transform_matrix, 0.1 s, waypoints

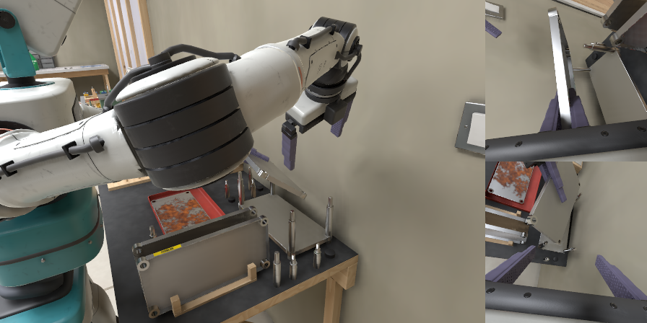R 591 -203 361, 31 48 -82, 93 3 36, 128. L 584 10 250, 71 -54 -45, -49 8 -87, 14. Base. Camera 192 -678 582, 39 84 -38, 89 -44 -5
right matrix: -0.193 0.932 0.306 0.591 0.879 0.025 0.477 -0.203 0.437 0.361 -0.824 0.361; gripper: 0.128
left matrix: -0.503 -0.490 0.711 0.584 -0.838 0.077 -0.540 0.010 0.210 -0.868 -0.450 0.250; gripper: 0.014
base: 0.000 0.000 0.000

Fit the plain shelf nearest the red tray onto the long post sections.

right matrix: -0.192 0.933 0.305 0.590 0.875 0.022 0.483 -0.203 0.444 0.360 -0.821 0.361
left matrix: -0.448 -0.376 0.811 0.606 -0.880 0.026 -0.474 0.010 0.158 -0.926 -0.343 0.240; gripper: 0.000
base: 0.000 0.000 -0.001
